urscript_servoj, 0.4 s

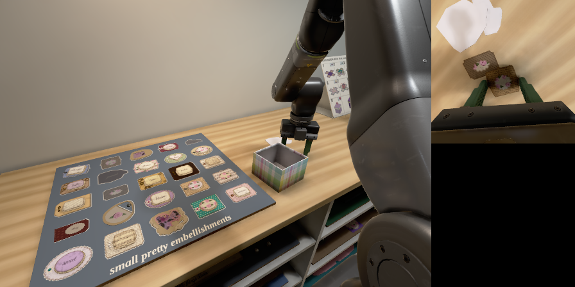R joints 29 52 83 0 45 11, 493 -314 12, 0 0 -100, -64 -76 0, 64. Torso joints 461. Base. Camera 84 215 403, 77 -41 -49, -48 -88 -1
servoj([0.5049, 0.9088, 1.4426, -0.0004, 0.7889, 0.1961])
rq_move(106)
set_torso([0.461])
set_base([0.000, 0.000, 0.0000])

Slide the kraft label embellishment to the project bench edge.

servoj([0.5097, 0.9095, 1.4487, 0.0002, 0.7839, 0.1911])
rq_move(110)
set_base([0.000, 0.000, 0.0001])
